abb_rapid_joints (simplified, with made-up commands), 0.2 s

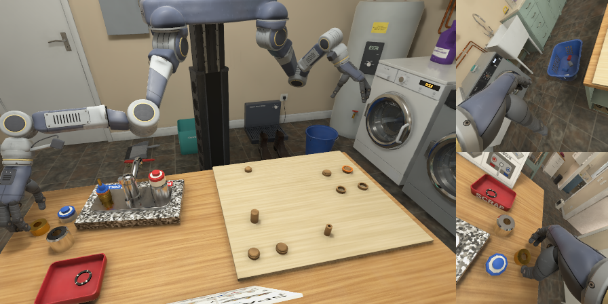R joints 42 60 59 57 -15 -79 -64, 380 -702 57, 0 0 -100, 89 -45 0, 56, tips 15 11 124, 24 82 126, 6 83 125, -10 40 66, -22 39 59. L joints 99 48 -67 128 37 -101 35, 348 423 169, 0 0 -100, -80 -60 0, 96, tips 15 12 123, 21 -106 124, 4 -106 125, -13 -107 122, -28 -104 102. Torso joints 562. Base. Camera 1005 -417 539, -76 34 -55, 42 91 -2
T_ROB_R: MoveAbsJ [42.4,59.6,59.2,57.3,-15.0,-78.6,-64.1], v10, fine, tool0;
T_ROB_R: g_MoveTo 56.2;
T_ROB_R: Set_thumb [14.8,11.2,123.9];
T_ROB_R: Set_index [24.1,82.3,125.6];
T_ROB_R: Set_middle [6.4,82.5,125.4];
T_ROB_R: Set_ring [-10.1,39.8,65.5];
T_ROB_R: Set_little [-21.7,39.1,59.4];
T_ROB_L: MoveAbsJ [98.7,48.4,-66.6,127.6,36.5,-101.4,35.2], v10, fine, tool0;
T_ROB_L: g_MoveTo 96.0;
T_ROB_L: Set_thumb [15.0,12.0,123.1];
T_ROB_L: Set_index [21.1,-105.7,124.2];
T_ROB_L: Set_middle [4.0,-106.2,125.3];
T_ROB_L: Set_ring [-12.5,-106.9,121.5];
T_ROB_L: Set_little [-28.1,-104.4,102.2];
Set_torso [562.2];
Set_base [0.0,0.0,0.0];

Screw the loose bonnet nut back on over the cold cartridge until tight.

T_ROB_R: MoveAbsJ [42.9,57.9,59.7,55.4,-13.8,-75.9,-65.0], v150, fine, tool0;
T_ROB_R: g_MoveTo 46.7;
T_ROB_R: Set_thumb [14.8,16.2,124.9];
T_ROB_R: Set_index [24.1,77.3,125.6];
T_ROB_R: Set_middle [6.4,77.5,125.4];
T_ROB_R: Set_ring [-10.1,39.8,65.7];
T_ROB_R: Set_little [-21.5,38.7,59.0];
Set_base [0.0,0.1,0.0];
